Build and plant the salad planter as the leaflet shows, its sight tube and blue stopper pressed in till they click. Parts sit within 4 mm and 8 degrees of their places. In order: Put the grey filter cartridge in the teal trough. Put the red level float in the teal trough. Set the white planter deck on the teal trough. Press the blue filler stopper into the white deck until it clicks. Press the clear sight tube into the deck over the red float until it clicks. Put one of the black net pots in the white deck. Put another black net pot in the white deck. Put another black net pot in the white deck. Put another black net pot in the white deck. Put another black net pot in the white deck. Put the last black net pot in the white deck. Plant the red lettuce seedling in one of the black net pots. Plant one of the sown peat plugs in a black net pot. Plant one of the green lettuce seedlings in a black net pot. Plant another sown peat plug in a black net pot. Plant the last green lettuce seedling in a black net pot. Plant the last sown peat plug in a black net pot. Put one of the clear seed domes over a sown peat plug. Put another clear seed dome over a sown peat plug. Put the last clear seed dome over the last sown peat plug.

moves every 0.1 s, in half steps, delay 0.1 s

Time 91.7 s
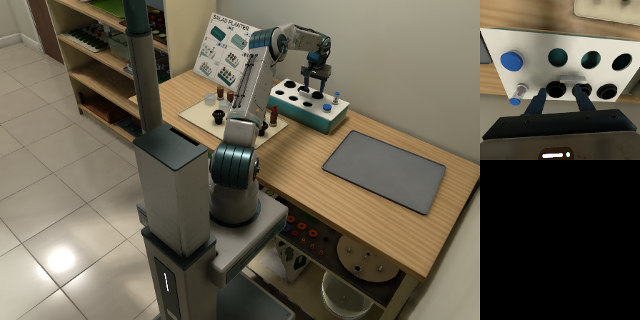C541 R585695589512597522413500549059e526615511

R410502423490500504500
R410504423490500504500e437442462
R410504423490500506500
R408506423490500506500
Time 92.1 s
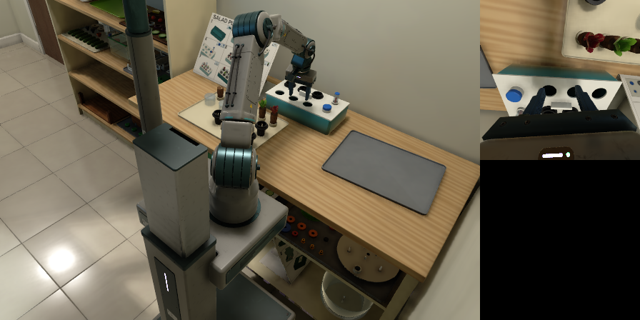C541 R567696574510598517413500549059e514601503

R410506423488500506500
R410508423488500506500
R410512425488500506500
R412518425490498506500
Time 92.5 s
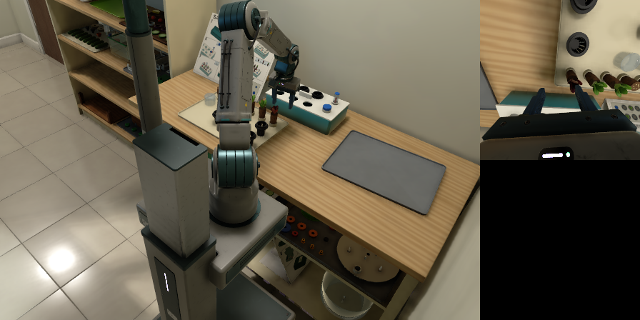C541 R549697558506599510413500549059e504591494

R412524425490500506500e463476463
R412526425490500506500e463478465
R414526427492500506500e467480467
R418526432492500504500
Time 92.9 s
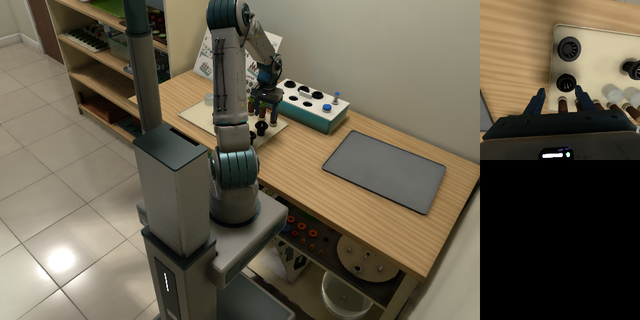C541 R531702544502600504413500548059e496586486

R434524442494500504500
R449518457
R473510475
hold
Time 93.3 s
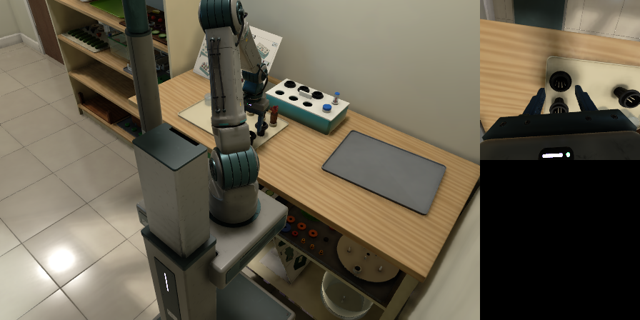C541 R519707533500600501412500548059e492583480

hold
hold
hold
R502520500
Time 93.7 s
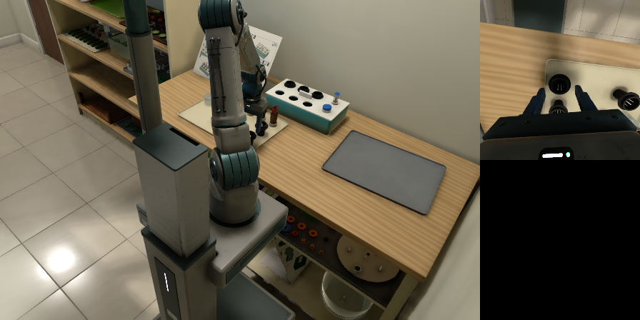C541 R518707533500600501412500548059e492582480

R502540502
R502544500
R500530500
R500514498
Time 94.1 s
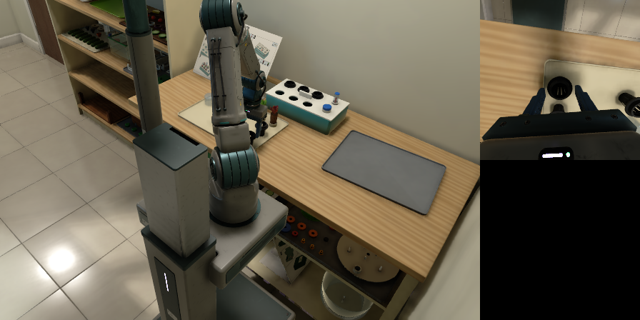C541 R518713533500600500413500548059e492585484

hold
hold
R500498500500500500477
hold
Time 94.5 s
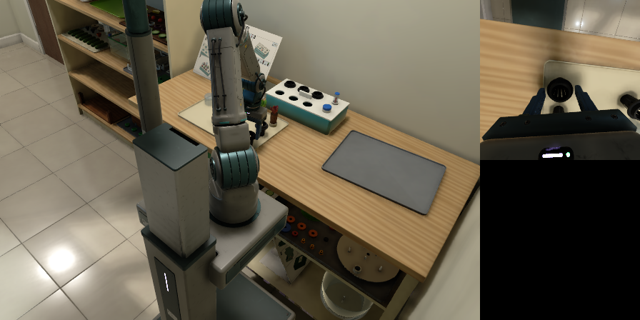C541 R518715533500600501412500548059e492586485

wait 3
R500500500500500500495
hold
hold
R504472502500500500504
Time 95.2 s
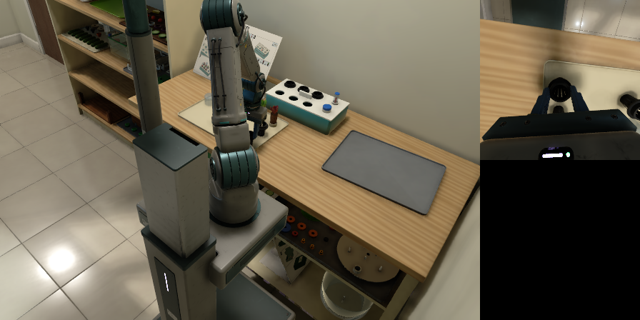C541 R518714533500600500412500548039e492586485

R512444508
R527422521
R545420533
R563430548
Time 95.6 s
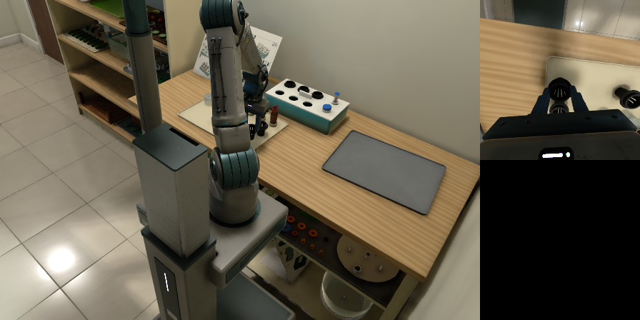C541 R521705534500600501412500548039e493582480

R574444554e519512523
R580458560e521522539
R582462562500498500500e527526545
R584466562
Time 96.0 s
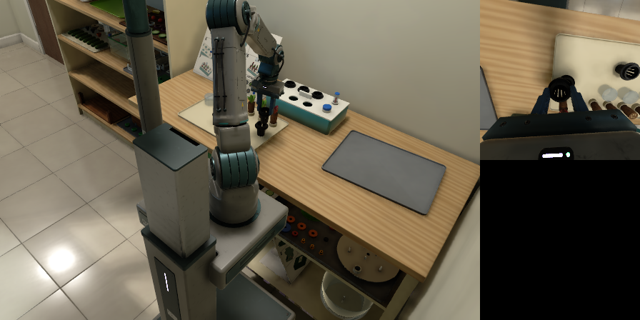C541 R534693545500600500412500548039e497584483

R586472563
R586486565
R588498567
R588508567
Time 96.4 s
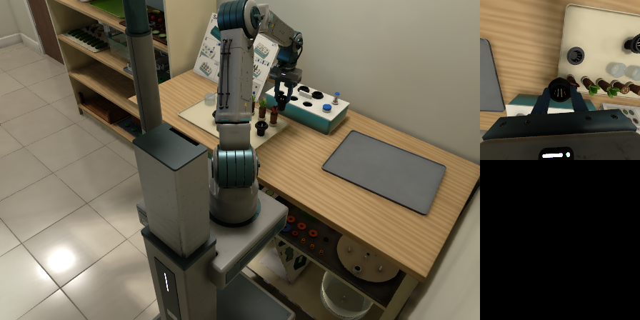C541 R552687557500600500412500547039e505591493

R588512567
R586514565
R582512560502498500500e563576552
R569512550
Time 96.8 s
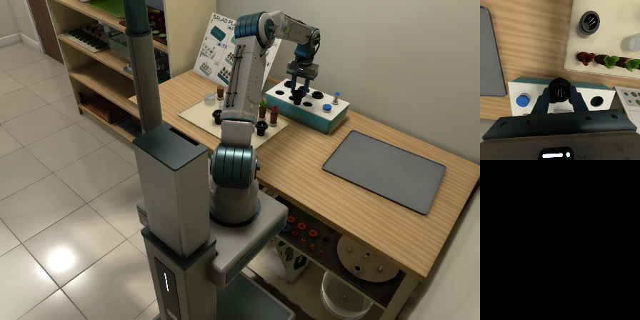C541 R569689571500600500412500548039e517604505

R551508537
R527504521
hold
hold
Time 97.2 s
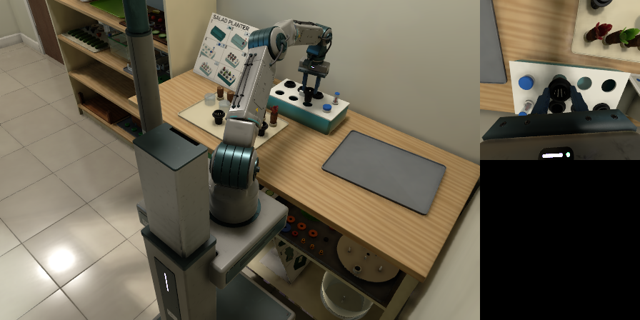C541 R580691578500600500412500547039e526615511

hold
hold
R502512500
R502524502498500500500
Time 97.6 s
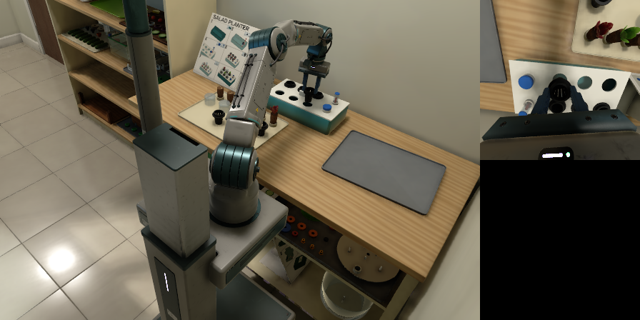C541 R580691579500600500412500547039e526615511

R500540502
R500544500
R500548498
R500546500
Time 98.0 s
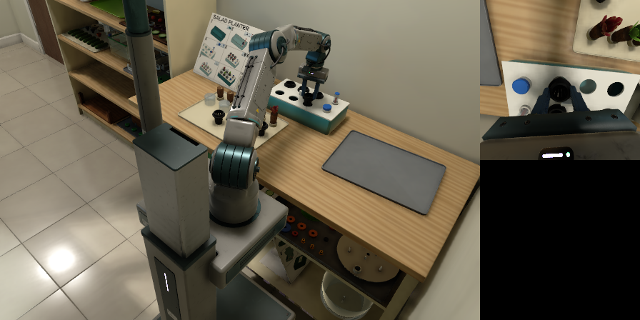C541 R580699579500600499412500547039e526618513

R500536500
R500522500500500500511
hold
hold
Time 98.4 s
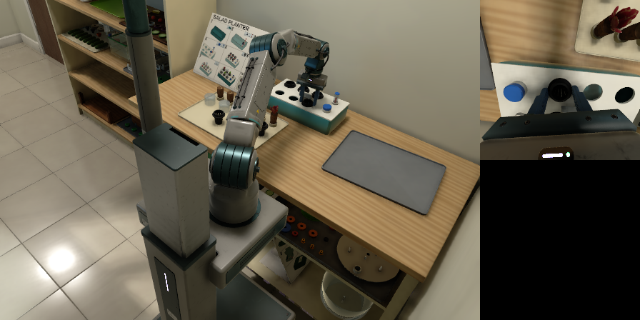C541 R580705579500600499412500547050e527620514

hold
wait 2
R496476498
R486454492500500500509
R461450475
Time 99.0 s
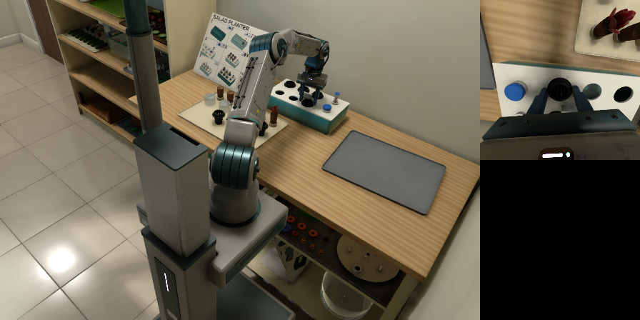C541 R580702579500600499412500547050e527620514

R433466460e441432470
R413482449e427428464
R408492445500502500500
R408502443
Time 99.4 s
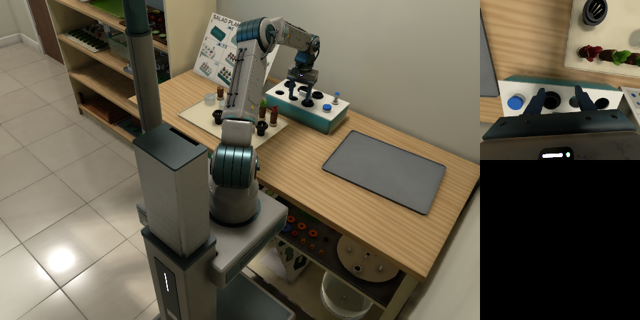C541 R566696571500600500412500547059e517607508

R408506443
R406510443
R408514443
R413528447500500500500
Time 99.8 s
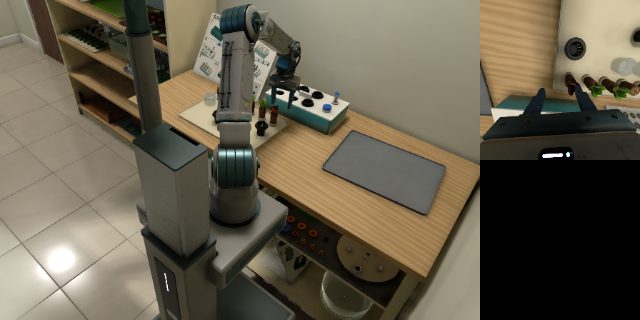C541 R548698559500600500412500548059e505596499

R421540454e459482477
R437542462e466492487
R455532471
R476518483
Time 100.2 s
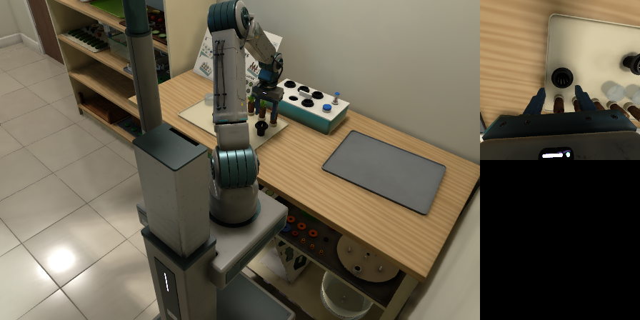C541 R533705551500600500412500548059e497591493

hold
hold
hold
R502520500
R500538502
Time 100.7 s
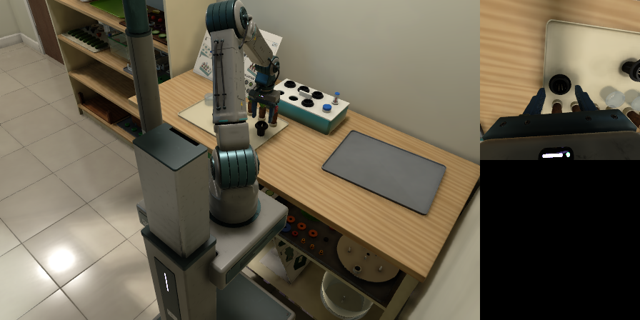C541 R531707549500600500412500548059e496591493

R500542502
R500528500500502500500
R500514498
hold
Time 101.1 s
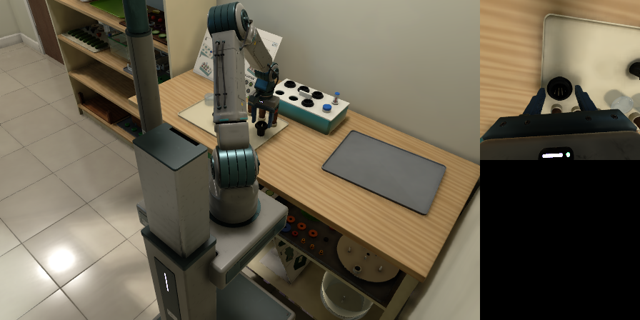C541 R531714550500600500412500548059e496594496

hold
R502500500500500500478
hold
R500500500
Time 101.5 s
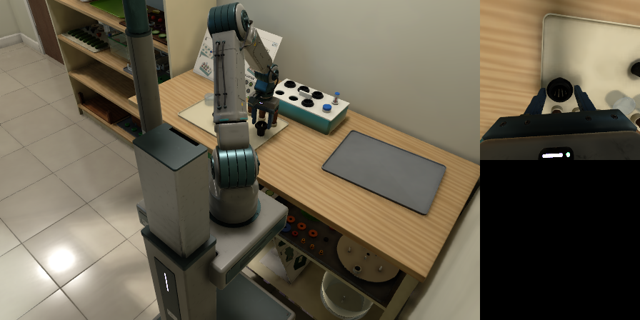C541 R531714550500600500412500548041e496594497

R500500500500500500493
hold
hold
R502468502
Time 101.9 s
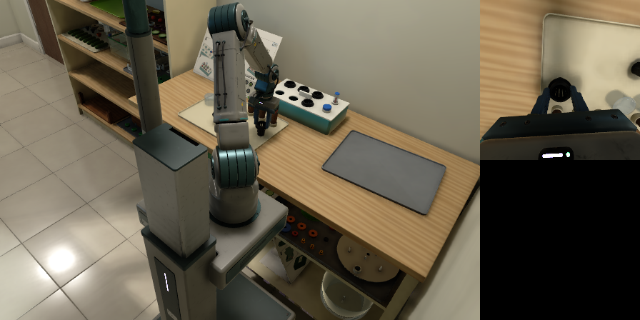C541 R531714550500600500413500548039e496594497

R506436508
R515406518
R527400529
R537402541500498500500e508490488
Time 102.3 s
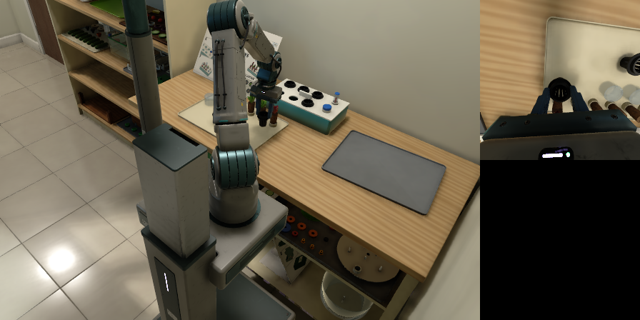C541 R532704551500600500413500548039e496590492

R543416547
R556448564
R570480578
R579502588500498502500
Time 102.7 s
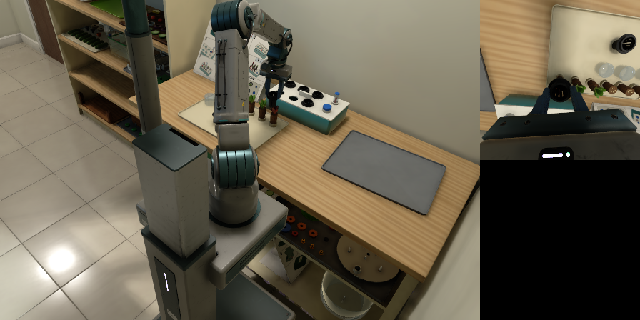C541 R543686563500600500412500548039e499591493

R579508590
R577514588502498500500
R576520584
R564520572502498500500
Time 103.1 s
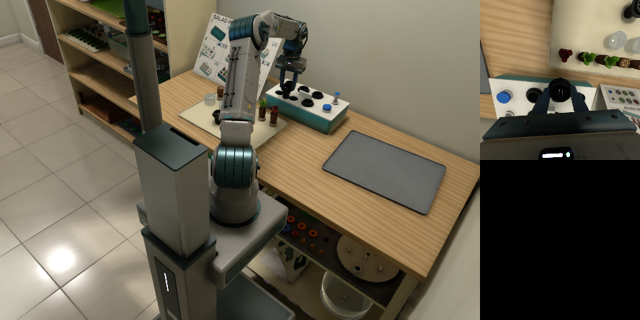C541 R558688580500600500412500547039e511605507

R548516553
R525508529
hold
hold
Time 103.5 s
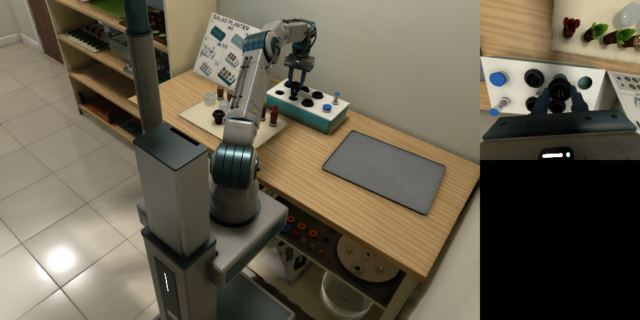C541 R567691590499600500411499546039e522619515

R500500500
hold
hold
R500512500
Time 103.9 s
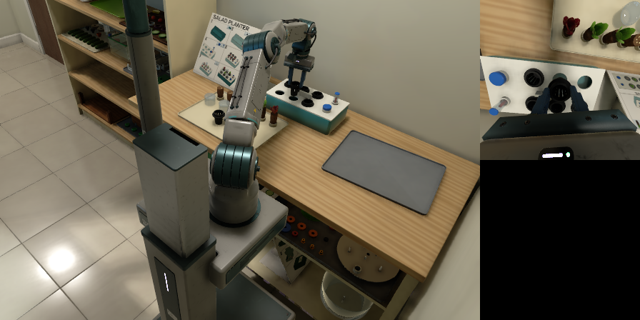C541 R567691590500600500411499546039e522620515

R500528500498500500500e492516510
R500542500e492520512
R498546500
R498546500
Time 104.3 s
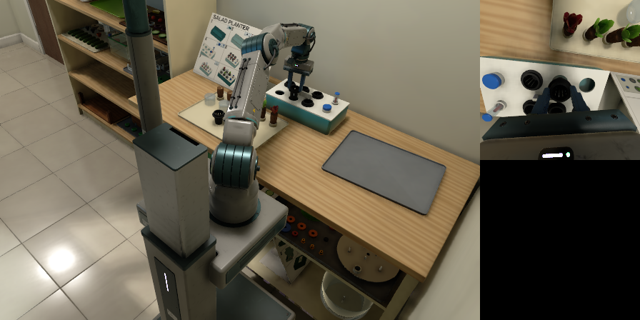C541 R567697590500600499411500546039e521622516

R500546500
R500534500
R502520500500500498511
R500508500
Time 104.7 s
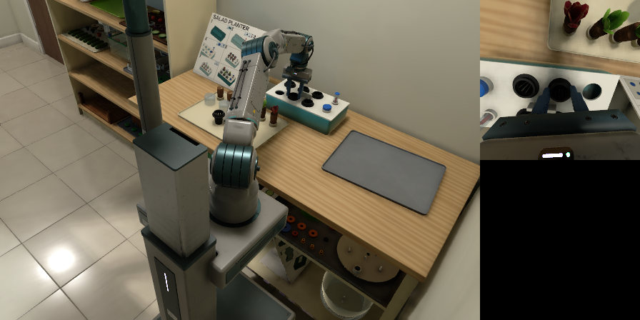C541 R567704590500600499411500546039e521625518

R500504500500500500500
R500500500
hold
hold
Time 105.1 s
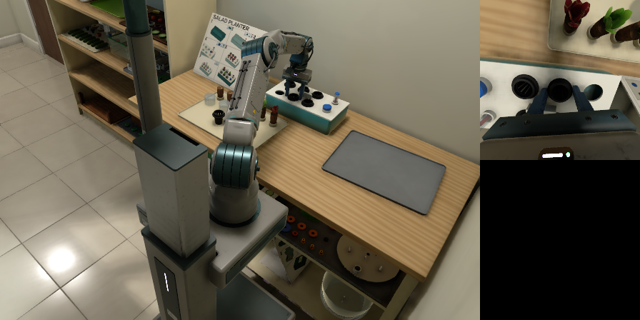C541 R567705590500600499411500546050e521625518

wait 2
R494474498
R484452496
R454450487502500498500
R425468478502500498509
R401482471504500498500
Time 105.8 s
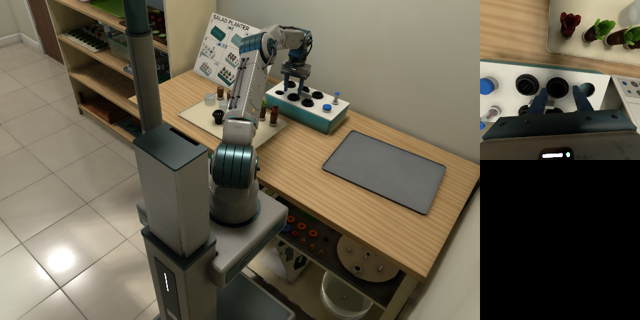C541 R563699589500600500411500546050e518620516

R395490469504500498500
R395496467504502498500
R393500469504502496500e423452462
R393502471506500496500e425458460
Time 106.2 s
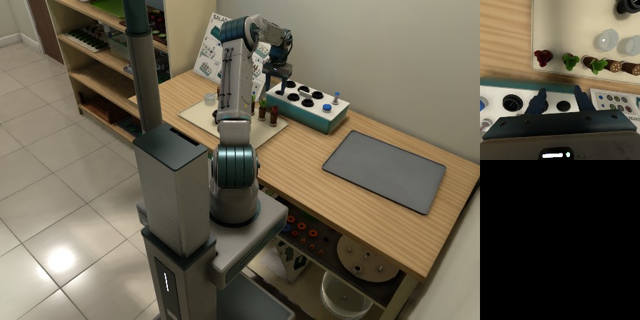C541 R543696583502600503411500546059e503607509

R393506471506500496500e431464460
R395510469506502498500e437470460
R395516469504502498500
R395520469504500498500
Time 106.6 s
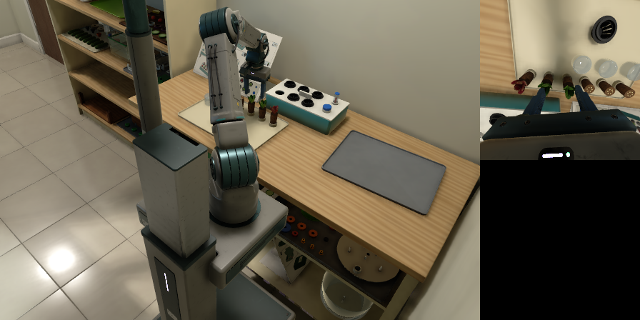C541 R521697577504600508412500547059e489599500

R397524471504500496500
R399528471504500498500
R403528473504500498500
R421526476
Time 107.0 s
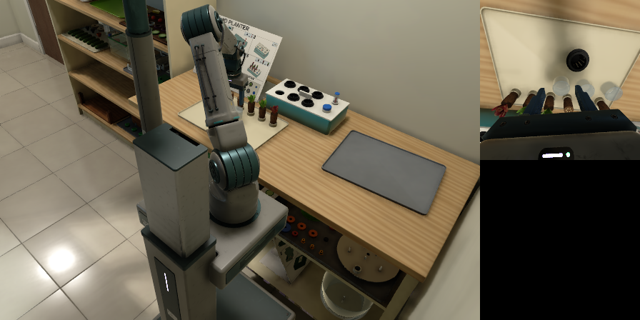C541 R500702571506599511412500547059e477596494

R440520482502500498500
R468512489
hold
R500500500
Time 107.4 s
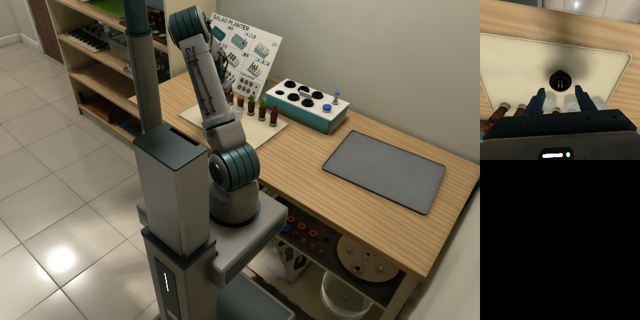C541 R487706568507599512412501547059e470596491

hold
hold
hold
R502518500
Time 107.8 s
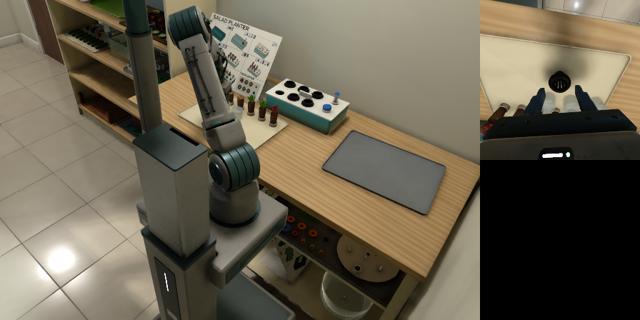C541 R487707568507599512412500547059e470596491

R502538500500500502500
R500542500
R500528500
R500514498
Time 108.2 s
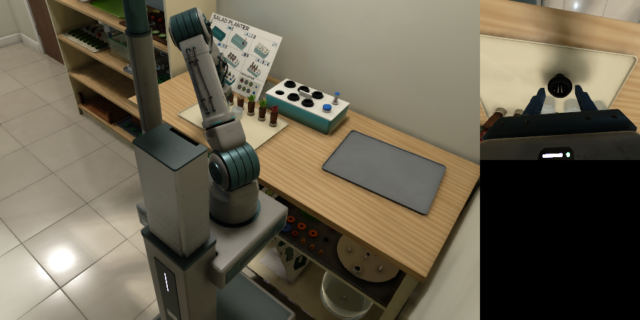C541 R487712568506599512412500548059e471598493

hold
hold
R500498500500500500477
hold
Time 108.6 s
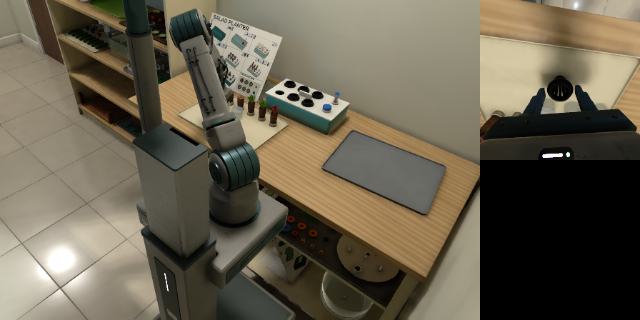C541 R487714568506599512412500547059e471599494

hold
hold
R500500500
R500500500500500500495
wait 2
R508470504500502500504
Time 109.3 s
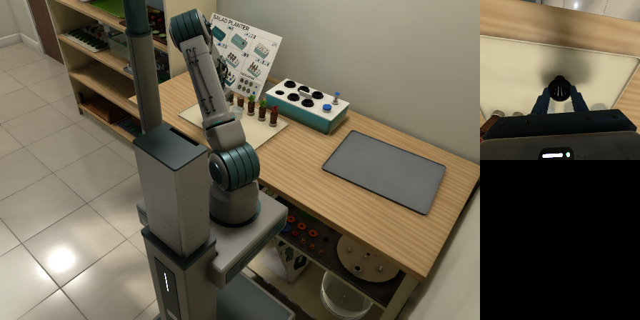C541 R487714568506599512412500547039e471599494

R518440509e507478480
R541420521e521476483
R565422532e532484497
R583426542500502500500
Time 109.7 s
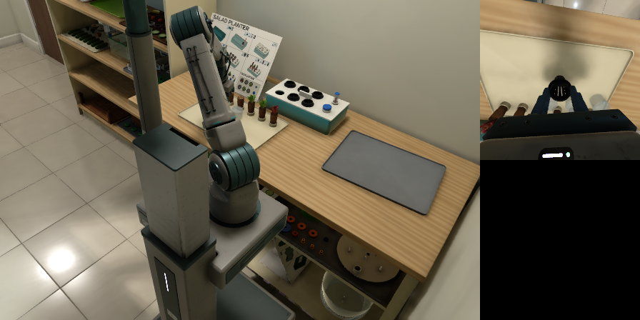C541 R491704570506599512412500548039e472596492

R589430545
R591438545500502500500
R595450549500502500500
R601472551500504500500
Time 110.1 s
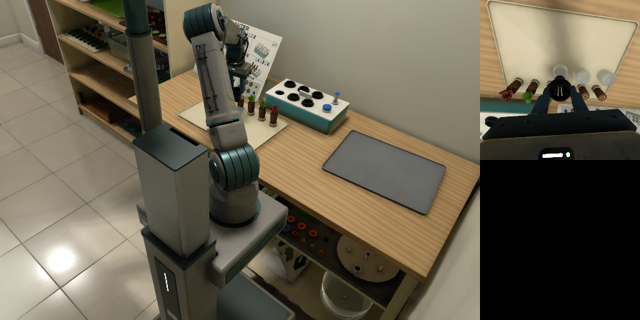C541 R508690578507599512413500549039e481595494

R605490553
R607502553502504500500e554548556
R607508553
R607514553
